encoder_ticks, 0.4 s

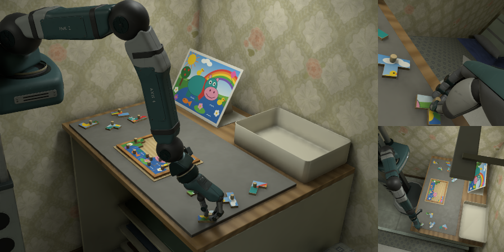R joints 50 72 97 -26 11, 438 -412 36, 10 6 -99, 52 -85 0, 4, tips 14 36 125, 22 55 126, 4 54 125. Torso joints 808. Camera -152 -1271 850, 46 77 -45, 86 -50 2
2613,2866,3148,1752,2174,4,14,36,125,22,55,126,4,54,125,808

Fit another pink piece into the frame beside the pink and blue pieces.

2608,2833,3164,1774,2083,1,16,41,123,21,50,124,4,54,125,808
